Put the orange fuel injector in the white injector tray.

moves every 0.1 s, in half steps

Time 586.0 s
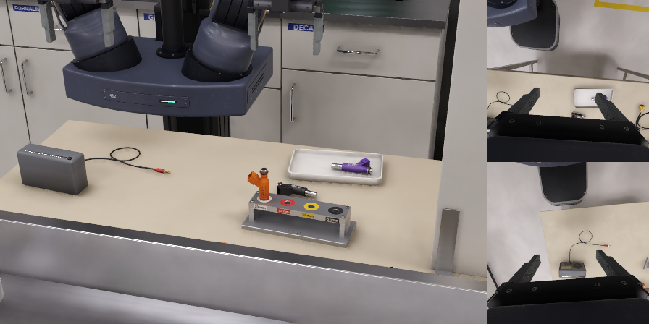C527 R422613594500600500596500473110e386543663 L518620598500600500596500473110e523538673

R499498502 L499498502500500500460
L500498494497504503460
L501500480494512507460
L505500458489520511500
L510500434486526515460
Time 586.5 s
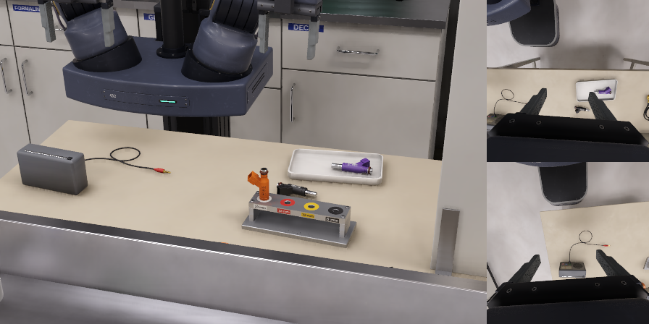C527 R422612594500600500596500473110e386543663 L519620591494600495593504463075e523538670

L511500422483530516464
L512500420483530516500
L509502422483530518500
L510502420483530518500
L508504419483530516500
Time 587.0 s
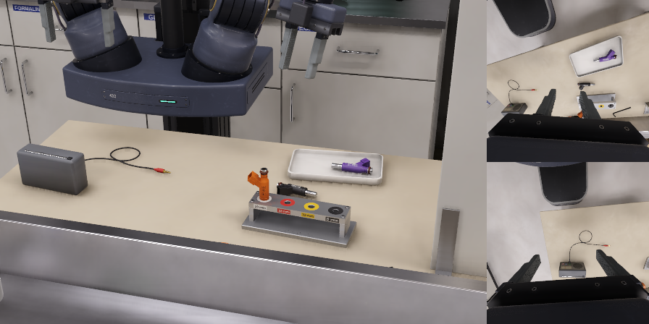C527 R422612594500600500596500473110e386543663 L523621569475596485577511438046e524540654

L505506421483530516500
L503508422483530518500
L502508424483530518500
L502512426483530518500
L498516423483530518500
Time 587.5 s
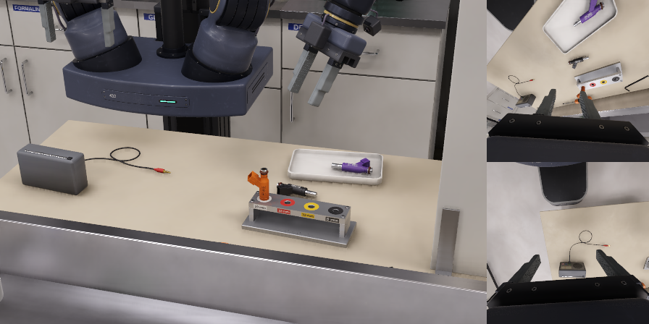C527 R422612594500600500596500473110e386543663 L524624548455587481555511417046e529551634

L495520426483528516500
L490522429483528516500
L485528434483530518500
L480536436483530518500
L474544449486526515500
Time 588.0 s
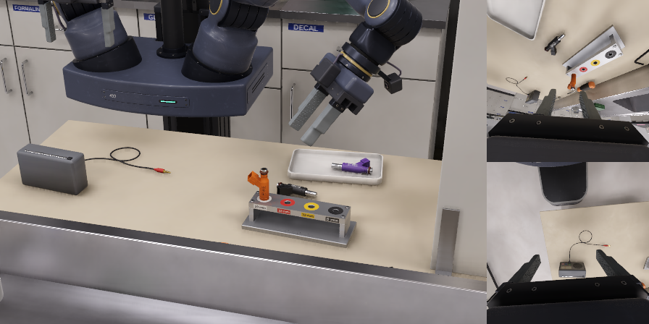C527 R422613594500600500596500473110e386543663 L521632529437576484528504404046e535573614

L466548464489520511500
L469542477492512508500
L478528488495504505500
L488514497
L493508502
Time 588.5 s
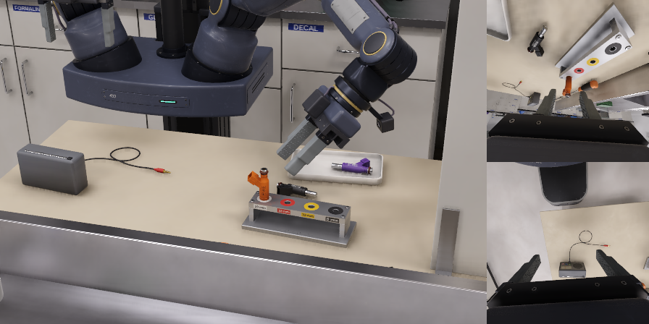C527 R422612594500600500596500473110e386543663 L516641524432572486521500402046e534584607

hold
hold
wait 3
L496494505
hold
hold
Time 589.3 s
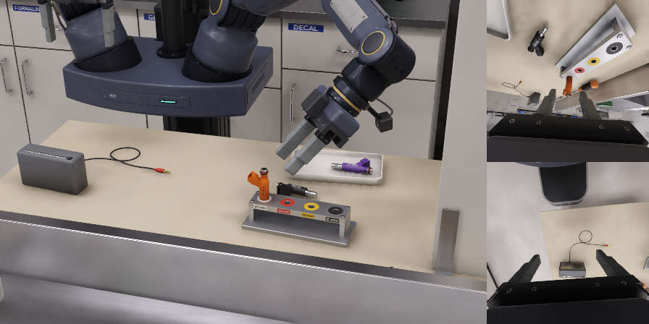C527 R422612594500600500596500473110e386543663 L515641524432572485521500402046e534583607

hold
L490512499
L478524496
L466536495
L462538494
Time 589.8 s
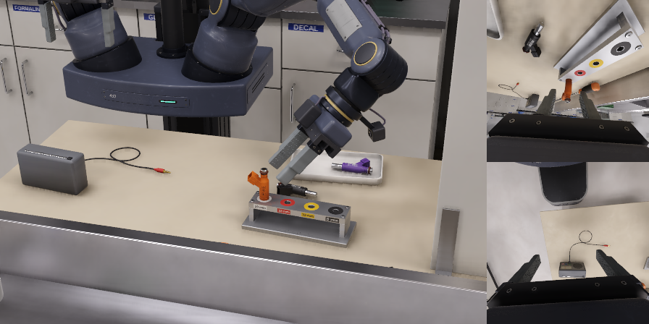C527 R422612594500600500596500473110e386543663 L511646523432572486521500402046e533585606

L468530495501500498500
L480520499
L489510501
hold
hold
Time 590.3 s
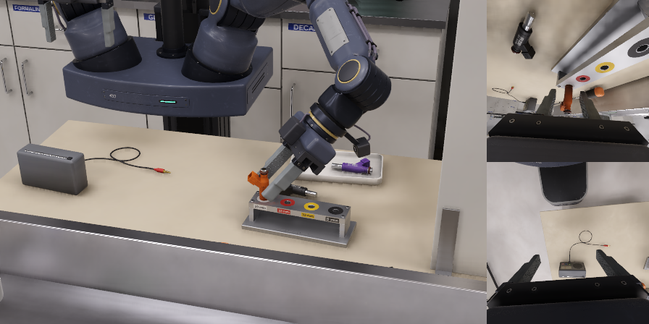C527 R422612594500600500596500473110e386543663 L506651522432572486521500402046e532587604

L499496504498500499460
L499496504498500499460
L499496502500500500460
hold
L497498503500502500467
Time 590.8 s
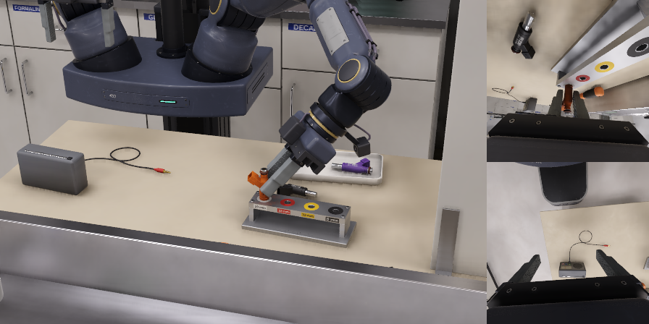C527 R422612594500600500596500473110e386543663 L506651522432572486521500402016e532586604

hold
L497498503500500500500
hold
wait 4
L499488504
L499478504
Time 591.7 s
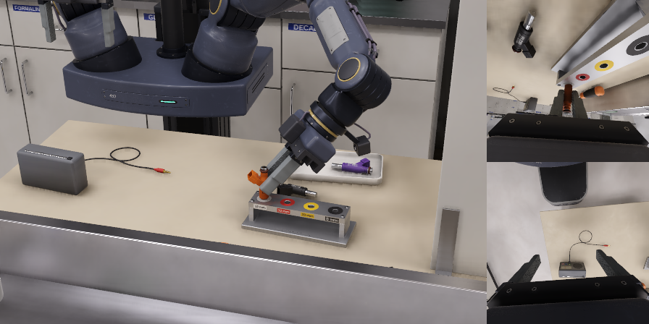C527 R422613594500600500596500473110e386543663 L506650522432572486520500402015e532586604

L499464502
L499456504501500498500
L505462514503504490500
L513476527507508483500
L519486543511514476500
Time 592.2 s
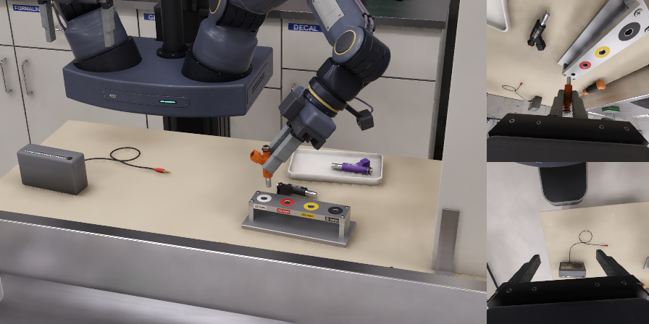C527 R422612594500600500596500473110e386543663 L508642525438578491516502401015e530581606

L523492552513516468500
L526498555513516466500
L528502557513516466500
L528504555515516467500
L530506556516516465500
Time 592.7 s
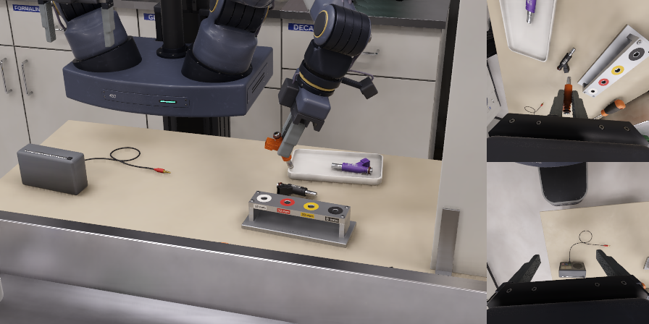C527 R422612594500600500596500473110e386543663 L516643540465593510504512401015e524571609

L528508555513516466500
L528508555513516466500
L528510555513516466500
L529510552515516467500
L529512552515516467500
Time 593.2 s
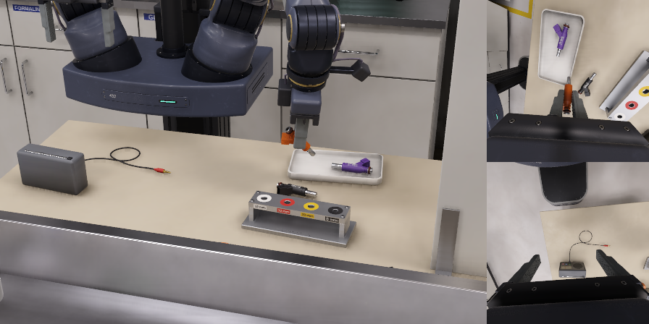C527 R422612594500600500596500473110e386543663 L524646554497596526495526404015e518564613

L527514551513516466500
L527514551513516466500
L528516549513518466500
L525520544513516468500
L524522542513516468500
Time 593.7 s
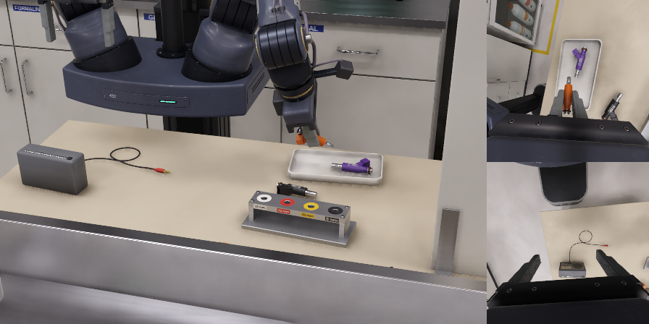C527 R422612594500600500596500473110e386543663 L531651566530588536490540409015e512560614

L518518532512514470500
L511512520510510478500
L505508512
L500502506501502496500
hold
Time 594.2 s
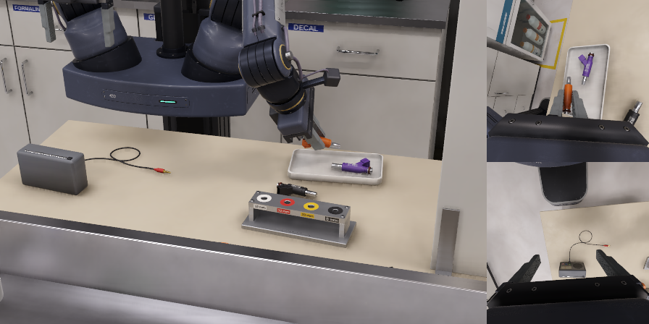C527 R422612594500600500596500473110e386543663 L534654570544581539490547412015e508561612

L499498502
hold
hold
L496508501499500498500
L493520502499502496500
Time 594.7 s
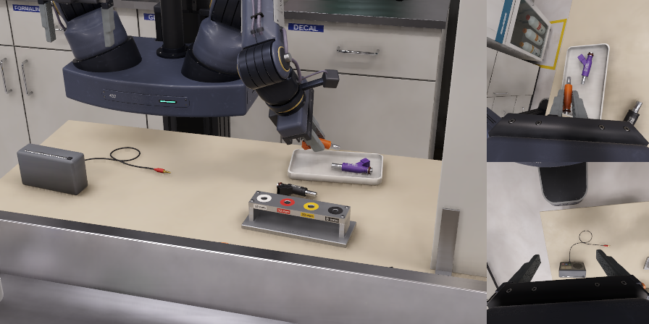C527 R422612594500600500596500473110e386543663 L533656570545581538491547412015e507562612

L495526503500502492500
L498526501498502491500
L499520502498504493500
L501512502499504496500
hold
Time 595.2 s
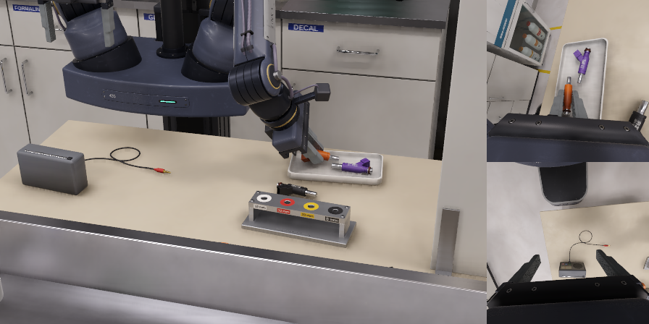C527 R422612594500600500596500473110e386543663 L533661570550578537491547412015e504564609

L498500501501500498500
hold
hold
L499500502500500500510
L499500502500500500506
hold
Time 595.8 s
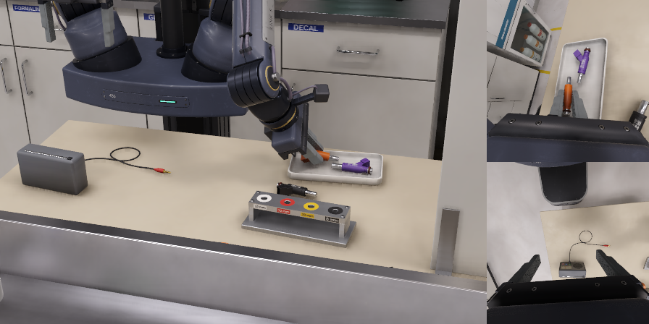C527 R422612594500600500596500473110e386543663 L533661570551578537491548412016e504565608

hold
L498496501
L490482497
L480464488498500499540
L468438481498500499540
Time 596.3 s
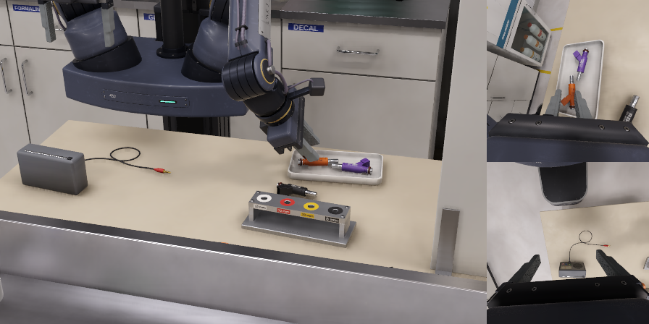C527 R422612594500600500596500473110e386543663 L531656568551578537492547412025e503564609

L463414477500500500540
L465398478500500500540
L473400484500500500540
L484420491500500500535
L492446498
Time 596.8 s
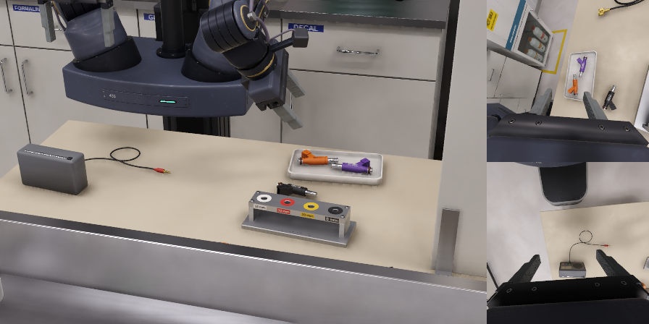C527 R422612594500600500596500473110e386543663 L523633563551578536491547412061e501558614

L498472501
L499490502
hold
hold
hold
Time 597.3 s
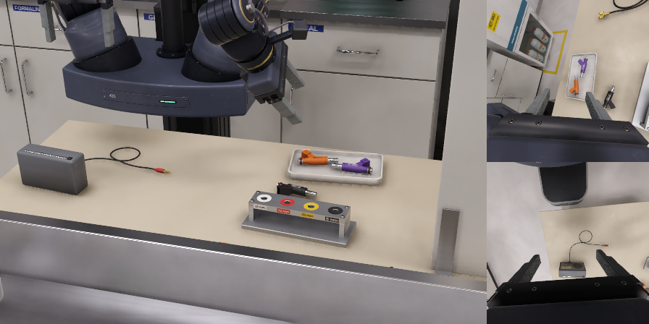C527 R422612594500600500596500473110e386543663 L523631563551578537491547412070e501558615

hold
hold
hold
hold
hold
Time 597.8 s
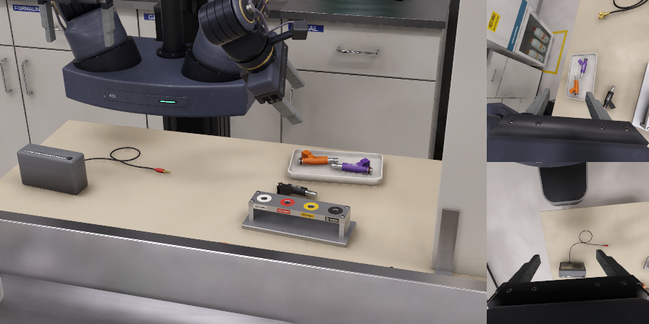C527 R422612594500600500596500473110e386543663 L523631563551578537491547412070e501558615

done
